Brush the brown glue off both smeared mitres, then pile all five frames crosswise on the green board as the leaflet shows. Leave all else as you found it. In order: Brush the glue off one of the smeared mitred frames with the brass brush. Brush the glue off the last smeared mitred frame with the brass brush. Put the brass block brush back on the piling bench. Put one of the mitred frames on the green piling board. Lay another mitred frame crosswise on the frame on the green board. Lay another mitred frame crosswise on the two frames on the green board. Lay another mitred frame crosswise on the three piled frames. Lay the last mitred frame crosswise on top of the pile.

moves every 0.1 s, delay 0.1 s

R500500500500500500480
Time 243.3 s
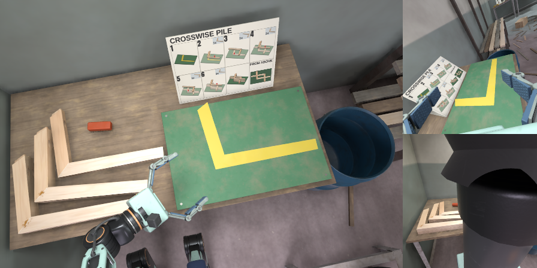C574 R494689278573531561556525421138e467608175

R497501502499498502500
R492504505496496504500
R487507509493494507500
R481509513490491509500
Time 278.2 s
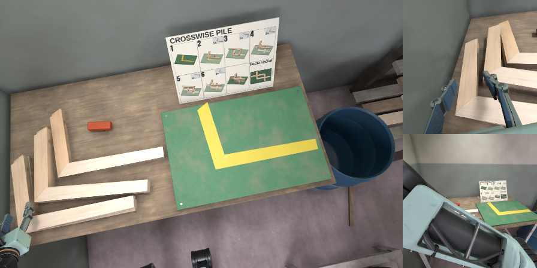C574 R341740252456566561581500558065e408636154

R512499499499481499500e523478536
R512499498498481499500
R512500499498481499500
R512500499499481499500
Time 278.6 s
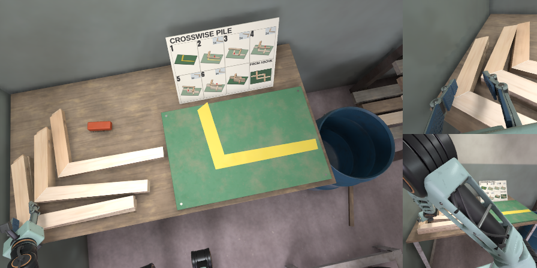C574 R346740252442567546562499579065e418628169

R512501499499482499500
R512500499499482499500
R513501499499481499500
R512500499499481499500
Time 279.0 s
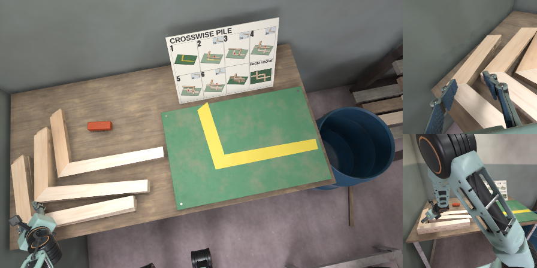C574 R353740251432569526534498594065e424626180

R512501499499482499500
R514501499499482499500
R515503499500483499500
R516504499500484499500
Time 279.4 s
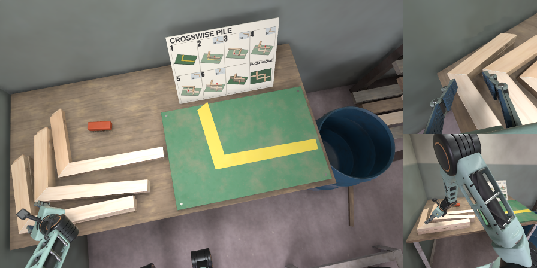C574 R358740251429570508510499599065e426628189

R516505498499486500500e497509514
R518506499499486500500
R516507498500487500500
R514505499500490500500
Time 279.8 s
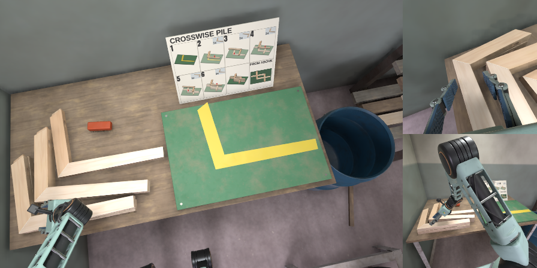C574 R365743250429570493489499599065e426632195

R510504499500493500500
R506502500500496500500
hold
hold
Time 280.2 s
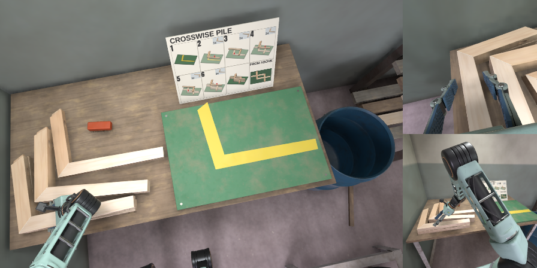C574 R369744249430570486480499598065e426633198

hold
hold
R499500501
hold
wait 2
